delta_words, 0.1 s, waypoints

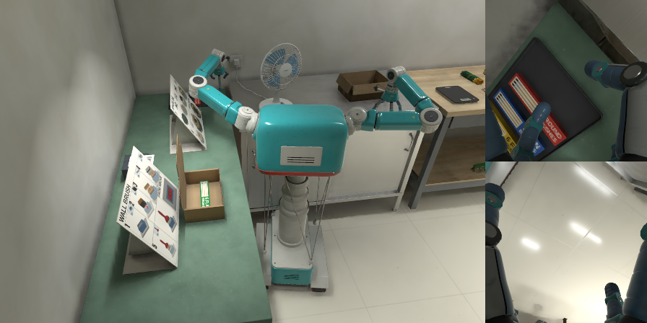R 744 910 1619, 1 100 2, 100 0 -7, 126, tips 0 -73 123, 94 0 110, 0 72 123, -94 0 110. L -168 884 2058, -4 84 54, 100 -1 9, 50, tips 0 31 123, 96 0 108, 0 -32 123, -91 0 113. Base. Camera 1045, -1 60 80, 100 2 0

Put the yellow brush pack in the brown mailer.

R right 0 tipaway 0t500500500i503500497m500500500r498500498 L left 49 down 50 away 12 tipaway 0 close 1t500499500i500500500m500500500r495500496 B500500500
